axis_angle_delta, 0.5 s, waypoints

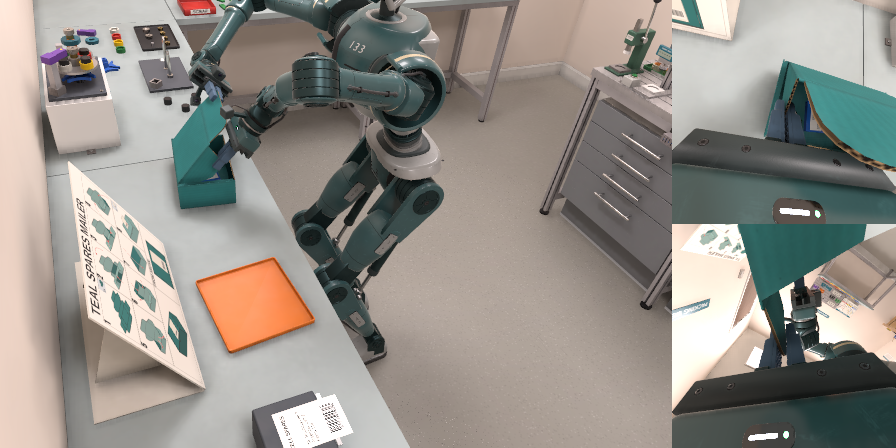R 448 -56 214, -1 100 1, -74 0 -67, 8. L 473 99 119, 65 -1 -76, 3 -100 3, 2. Base. Camera 612 1273 915, -28 -71 -64, -95 31 8

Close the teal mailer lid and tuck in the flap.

right position: 0.0 0.0 -0.2; rotation: -0.55 0.84 -0.04 0.2; gripper: 0.0
left position: 0.1 0.1 -0.3; rotation: 0.16 0.94 0.30 1.1; gripper: 0.0
base: 0.0 0.0 0.0
